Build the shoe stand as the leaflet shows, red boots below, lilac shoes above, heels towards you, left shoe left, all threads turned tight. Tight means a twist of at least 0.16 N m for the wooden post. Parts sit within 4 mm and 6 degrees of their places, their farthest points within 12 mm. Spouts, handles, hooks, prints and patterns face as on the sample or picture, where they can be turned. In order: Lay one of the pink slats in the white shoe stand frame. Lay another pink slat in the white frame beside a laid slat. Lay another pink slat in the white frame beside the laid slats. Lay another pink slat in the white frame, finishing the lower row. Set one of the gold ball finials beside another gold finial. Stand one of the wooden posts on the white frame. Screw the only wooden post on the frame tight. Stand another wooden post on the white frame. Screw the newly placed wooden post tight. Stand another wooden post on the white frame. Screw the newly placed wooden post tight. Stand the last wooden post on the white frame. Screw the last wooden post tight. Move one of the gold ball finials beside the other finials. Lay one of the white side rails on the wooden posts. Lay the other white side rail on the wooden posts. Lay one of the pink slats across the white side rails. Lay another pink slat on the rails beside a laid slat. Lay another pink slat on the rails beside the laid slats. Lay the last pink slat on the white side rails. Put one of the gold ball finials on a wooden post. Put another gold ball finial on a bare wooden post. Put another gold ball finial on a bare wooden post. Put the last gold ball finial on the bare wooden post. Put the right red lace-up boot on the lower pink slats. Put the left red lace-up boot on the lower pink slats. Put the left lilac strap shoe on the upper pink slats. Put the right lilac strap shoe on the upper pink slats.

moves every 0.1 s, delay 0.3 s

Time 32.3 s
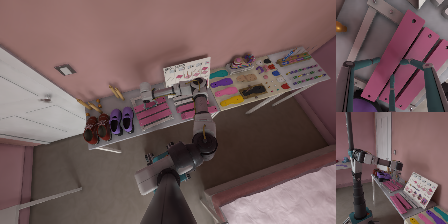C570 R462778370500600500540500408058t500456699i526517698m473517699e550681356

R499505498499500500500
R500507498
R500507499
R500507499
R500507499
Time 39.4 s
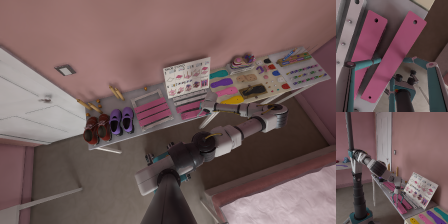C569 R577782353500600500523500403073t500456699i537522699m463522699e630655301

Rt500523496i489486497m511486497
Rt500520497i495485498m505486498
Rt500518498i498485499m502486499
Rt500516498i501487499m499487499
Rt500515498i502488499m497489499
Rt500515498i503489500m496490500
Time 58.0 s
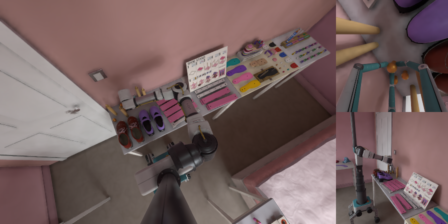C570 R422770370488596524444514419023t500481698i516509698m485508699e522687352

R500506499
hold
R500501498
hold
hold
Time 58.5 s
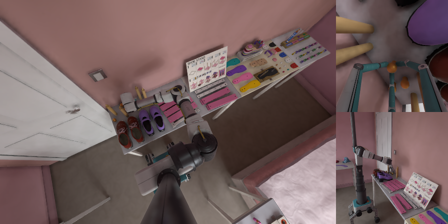C570 R422779370488596525444514419023t500481698i516509698m485508698e521691350

hold
R500501499
R500504499
R500506499
R499507499
R499507499
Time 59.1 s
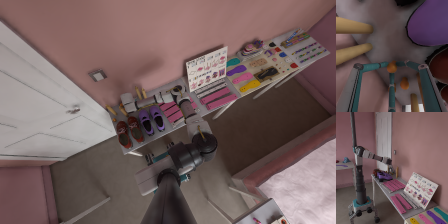C570 R422780370487596525444514419023t500481698i516509698m485508698e521691350

R500506499
R500504499
hold
hold
R500499499t500509498i489493496m511493496
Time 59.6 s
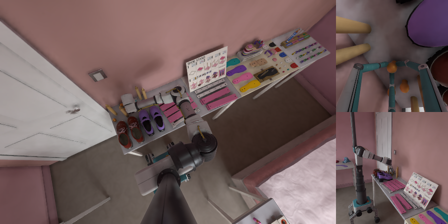C570 R422783370487596525444514418023t500481698i516509698m485508698e520693349

Rt500503499i496498499m504498499
Rt500499500i501500500m499500500
Rt500499500i501501500m499501500
Rt500498500i502501500m499501500
Rt500498500i502501500m498501500
Rt500495500i504502500m495503500
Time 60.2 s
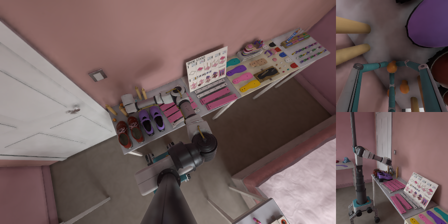C570 R422783370487596525444514419025t500480699i517510699m484509699e520693350

Ri504502500m494503500
Rt500496501m495503501
R500494498t500496501i504502501m496503501
R501486495
R502477494500499499500t500498500
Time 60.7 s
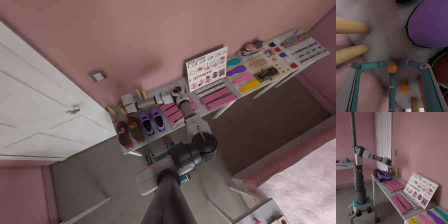C570 R422783370487596525444514419037t500475699i522512699m478512699e520693350

R502470494500496498500t500499500i501501500
R501461495499489496500m499500500
R500450497498480493500
R499437498497471491500
R498427498496464489500e494447513
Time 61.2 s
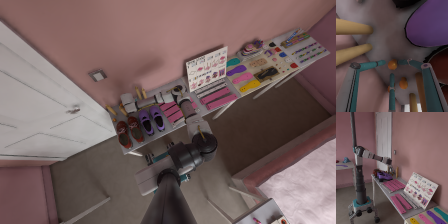C570 R422777369488596525445514418045t500471700i525514700m475515700e521690351

R495423494496460488500e490443510
R491421488495456488500
R484425479494453489500
R478430469493451490500
R473441462493453491500
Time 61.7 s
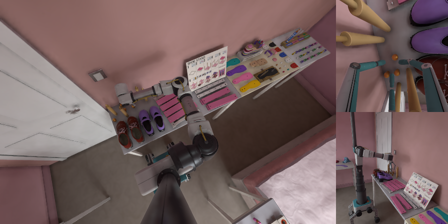C570 R422753368491598517482515403046t500471700i525515700m475514700e520673356

R472455459493457493500
R475472463494466495500
R481489472496476497500
R488502481497486498500
R494510490
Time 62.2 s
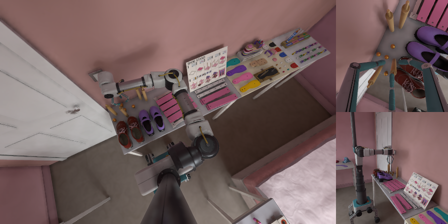C570 R413725354498600503552504415046t500471700i525515700m474514700e505655353

R498511496
hold
hold
R499500498
hold
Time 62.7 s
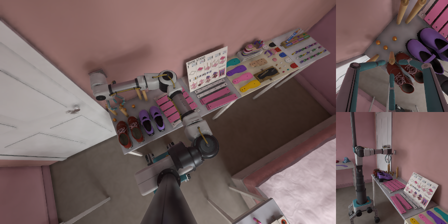C570 R410727348501600500565499424046t500471700i525515700m474514700e502657351

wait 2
R500508498500499501500
R500518498
R500529498e502514500
R500533499
R500530499501500500500
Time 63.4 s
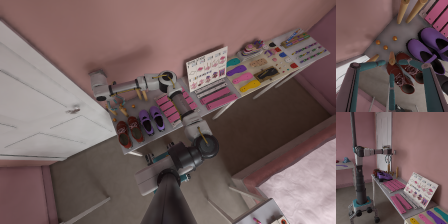C570 R410728348500600500565500424046t500471700i525515700m474514700e502657351

R500525498
R500519498
R499515498
R499509499
hold
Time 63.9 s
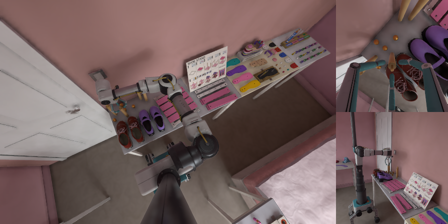C570 R410741348500600500566500425046t500471700i525515700m474514700e502664351

hold
hold
R500499498
hold
Rt500506500i495497500m505497500
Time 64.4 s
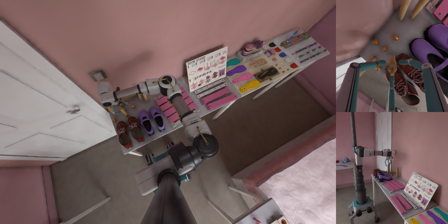C570 R410744348500600500566500425046t500471700i525515700m474514700e502665350

Rt500511500i490494500m510494500
Rt500512500i489494500m511494500
Rt500502499i498499499m502499499
Rt500508497i490494496m510494496
Rt500518494i478487491m522487491
Rt500527490i467481485m533481485
Rt500526490i468481485m533482485
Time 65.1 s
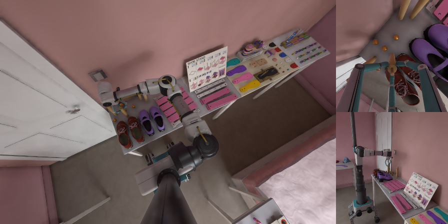C570 R410744348500600500566500425026t500481699i517510699m483509699e502665350

Rm533482484
hold
Rt500524491
hold
hold
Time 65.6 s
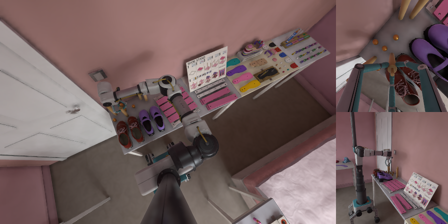C570 R410744348500600500566500425020t500484698i514509698m485508698e502666350

R500492499
R500484499
R501475500
R505471502500501500500
R518469510500502500500
R532471519500503500500e532484514
R546476528e545487517
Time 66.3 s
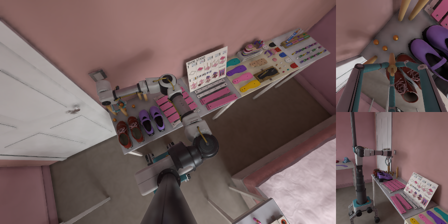C570 R410739348500600500566501425020t500484698i514509698m485508698e502664351

R555483533500503500500e554489518
R559490536
R561495537500502499500
R561496538500502499500
R561498537500503499500
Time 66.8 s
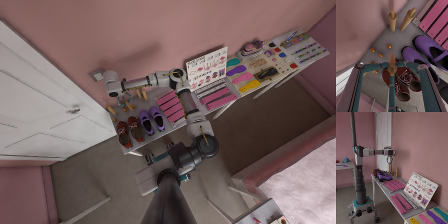C569 R425729358499600501563501423020t500484698i514509698m485508698e516658356

R562499537e556499503
R561499537500503499500e556497500
R561498537
R561499537500503499500
R561499537
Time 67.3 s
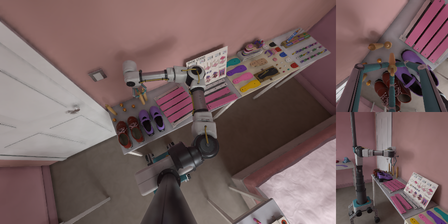C570 R450728374499600500561501421020t500484698i514509698m485508698e539657360

R561499538500503500500
R561498538500503500500
R562498537500503500500e541499490
R562498537e537497490
R562498537501503499500e535497489
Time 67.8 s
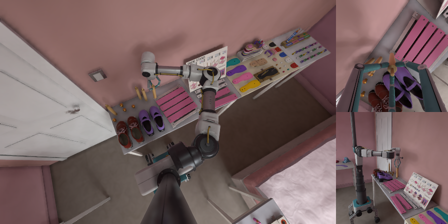C570 R477729392499600500557500418020t500484698i514509698m485508698e563658358

R561498537e531500489
R561498538501503499500e528499489
R561498537500503500500
R560499536500503500500
R554499533
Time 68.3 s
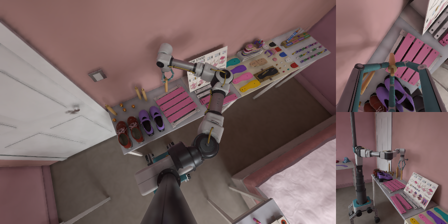C570 R500729406500600500555500416020t500484698i514509698m486508698e575657354

R546502528501502499500i466484484
R531507519
R518512510
R508512504m531479484
R502509500
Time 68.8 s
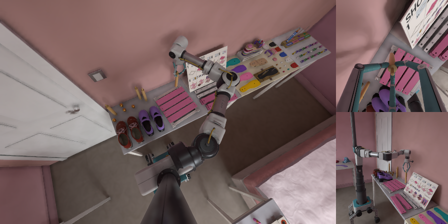C570 R523730421500600500551500414020t500485698i515507698m487510698e583657350

R500505499
Ri466485484m531478484
hold
R499499498
R499499498500500501500
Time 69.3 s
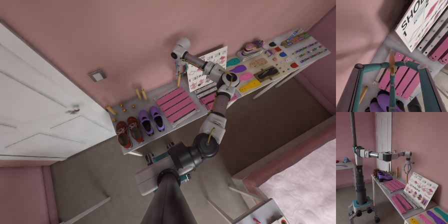C570 R525734422500600500551500414020t500485698i515507698m486510698e584659350

hold
hold
hold
R502497503499500500500
R505497507
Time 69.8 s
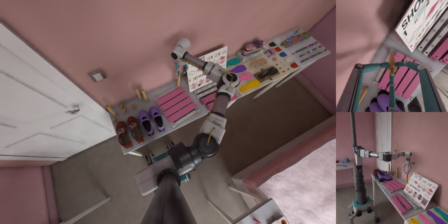C570 R525734422500600500551500414020t500485698i514508698m485509698e584659350

R507497510498500500500
R507498509
R505498506
R502499503e495499502
Re497499501
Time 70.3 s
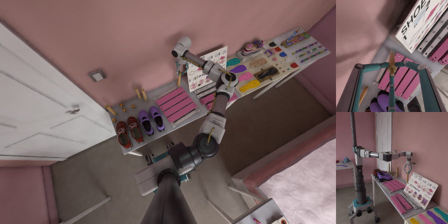C570 R527734425499600498551499414020t500484698i514508698m485508699e582659351

hold
Ri468485485m533480484
hold
hold
hold
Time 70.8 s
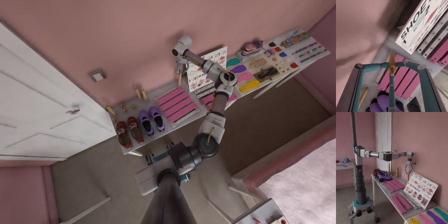C570 R528735426499600498551499414020t500485698i513509698m485508699e581659351

hold
R500498498
R500498497
hold
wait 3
R499500498498500501500
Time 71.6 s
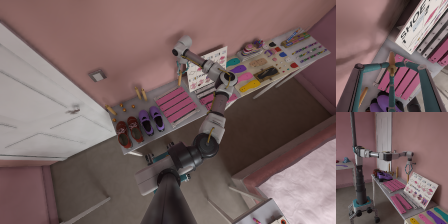C570 R528734426499600498551499414020t500485698i513509698m485508699e581659351

R499501498496500501500
R499501498
R499501498
Rt500523492i468484485m534481483
hold
hold
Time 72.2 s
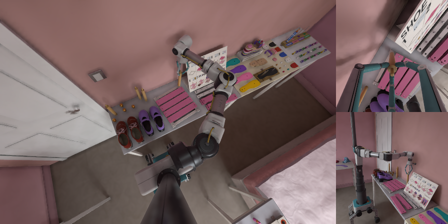C570 R528735426499600495551496414020t500485698i513509698m485508699e580659352

R500496499501500500500
R500494500503500500500
hold
R500497499
hold
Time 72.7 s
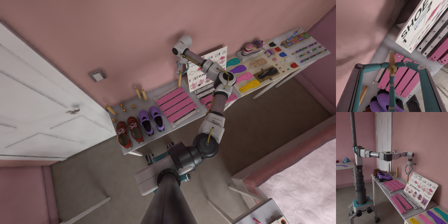C570 R528735426498600495551496414020t500485698i513509698m485509699e580659351

R500499499
hold
hold
hold
R500499499
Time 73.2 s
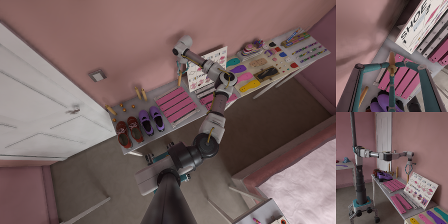C570 R528735426498600497551498414020t500485698i513509698m485509699e581659351

R500500499
R500502499
R500503499
R500504498
R500505498
R499505498
R499505498
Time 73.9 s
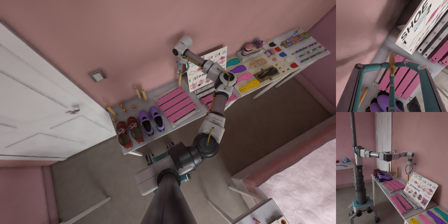C570 R528736427498600497551498414020t500485698i513509698m485509699e581660351

R499503499
hold
hold
hold
hold
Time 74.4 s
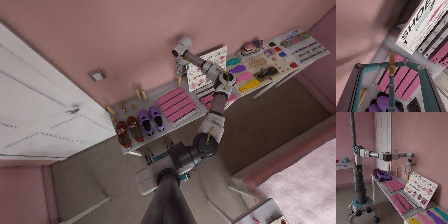C570 R528738427498600497551498414020t500485698i513509698m485509699e580660351

Rt499517494i475488490m527485488
Rt500506498i491496497m509495497
Rt500499500i501500500m499500500
Rt500499500i501500500m499500500
Rt500498500i501501500m499500500
Rt500498500i501501500m499501500
Rt500494500i505503500m496502500
R500499498t500492501i507503500m494503500
Rt500493501i506502501
Rt500496501
R500498498501500500500
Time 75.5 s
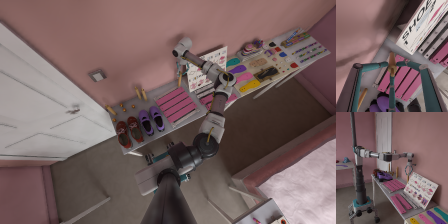C570 R528739427498600497551498414034t500477698i520513699m479512699e580661351

R500495496506500501500i501500500
R500492494511500503500t500499500
R500492493510500503500
hold
hold
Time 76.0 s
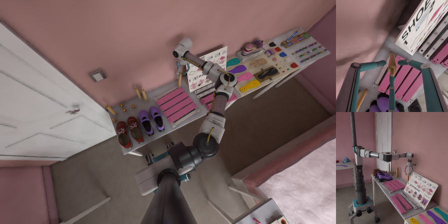C570 R528738426498600500551501414041t500473699i523514699m476514699e582661351

R498498499501500500500
hold
hold
R500498498
Rt500505500i495497500m504498500
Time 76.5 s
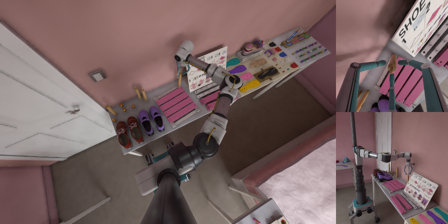C570 R528737426496600508551509414042t500473699i524514699m476514699e588660347

R500499498500502500500t500510500i490495500m509495500
R500499498500504500500t500511500i490494500m510494500
R500498498500506500500t500503499i496498499m504498499
R499498498499512501500t500506498i491495497m508495497e499499500
R499498498499521502500t500512496i485491494m514492494
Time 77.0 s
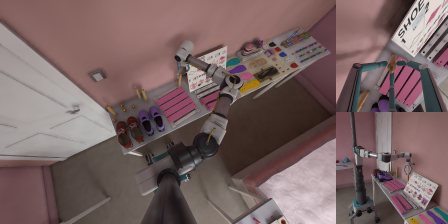C570 R528737426496600508550509414024t500481699i516509700m484509699e588660347

R499498499499536503500t500513496i484491494m515491495
R499498499498551504500e499501500
R500498498498563505500
R500498498497569505500m513490495
R500498498497571506500i484492494e499502501
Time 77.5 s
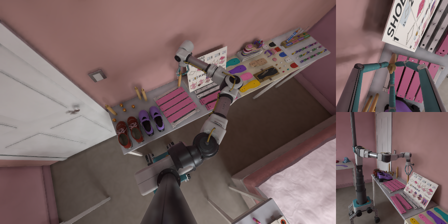C570 R528737426496600508515508402021t500483698i515508699m486509699e588661347

R499498499497572506500
R499498499497573506500
R499498498497573506500e499501501
R499498498497573505500
R499498498497572505500
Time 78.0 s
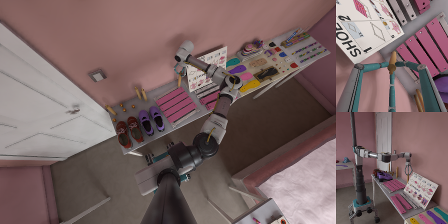C570 R528737426496600508433503426021t500483698i514509699m485509699e588661347

R499498499497572506500t500510497m515489493
R500498499497572506500e500500500
R500498498497573506500
R500498498497573506500
R500498498497573506500
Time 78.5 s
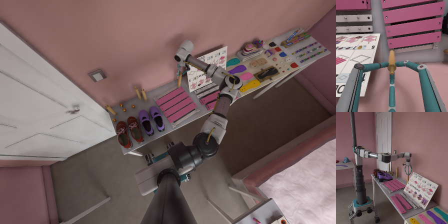C570 R528737426496600508404494529021t500483698i514509699m485509699e588661347

R500498498498573506500
R500498498498573506500e500502500
R499498498498573506500
R499498499497572506500
R499498499497572506500
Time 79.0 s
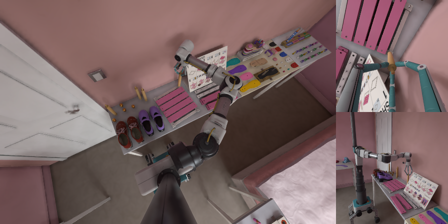C570 R528736426496600507466492594021t500484698i515509699m486509699e588661347

R500498498497572506500e499501501
R499498498497573506500
R500498498498573505500
R499498498498573505500i483492493m513489494
R499498498497572505500e499502500
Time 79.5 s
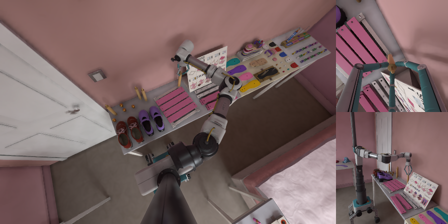C570 R528737426496600507570498571021t500483698i515508699m486509698e588663347

R499498498497572506500
R500498498498560505500
R500498498499539503500
hold
hold
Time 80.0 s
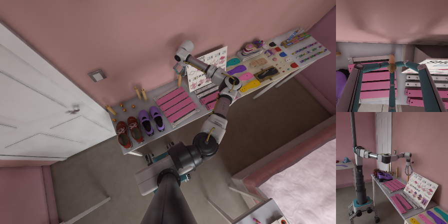C570 R528737426496600507599505488021t500483698i515508699m486509698e588663347

hold
hold
R499498499500498500500t500508498i488494496m510492497
R499498499500496500500t500503499i496498499m503497499
R499498499501493500500t500499500i501500500m499500500
R499498498501490499500t500499500i501501500m499501500
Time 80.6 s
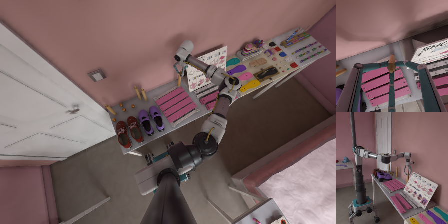C570 R528737426496600508593507464021t500482698i514508699m486508698e588664347

R499498498501481498500t500498500i502501500m499501500
R499498498502470497500t500498500i502501500m499501500
R499499499502453496500t500494500i506503500m495503500e499498500
R500499499503439495500i506503500m494503500
R500498499503429495500t500495500
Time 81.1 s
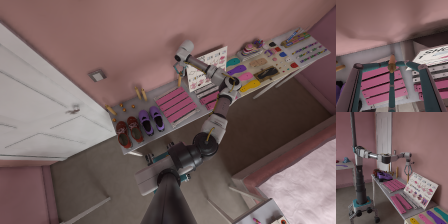C570 R528737426496600507598506479026t500480699i517510699m483509699e588664347

R499498498503425494500t500498501m497502501e499498501
R499498498503423494500i501501500
R499498498503423494500
R500499498503422494500t500499500e500498500
R500499499503423494500
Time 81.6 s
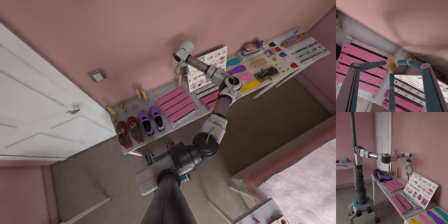C570 R528737426496600508578498563040t500473699i523513699m477513699e588663347

R500499499503423494500
R499498499503423494500e499498500
R499498498503422494500
R499498498504422494500
R500498498504422494500e501497500
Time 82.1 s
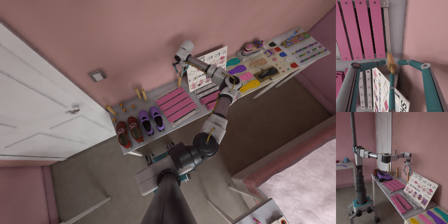C570 R528737426496600508480492598042t500472700i523514699m476514700e588662348

R500499498503423494500
R500498499503423494500
R500499499503423494500
R499498499504422494500e499497501
R499498498504422494500
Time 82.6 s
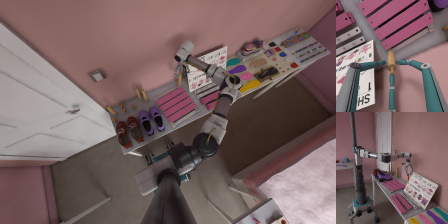C570 R528737426496600508404494526042t500472700i523514699m476514700e588661348

R499498498504422494500
R500499498503423494500
R500499498503423494500
R500499498503427494500e499500500
R499498498503447496500
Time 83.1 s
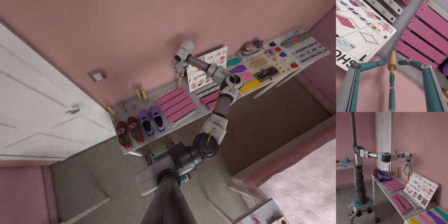C570 R528736426495600508433503426042t500472700i523514699m476514700e588660348

R499498498502470497500
R499498499501488499500
hold
hold
hold
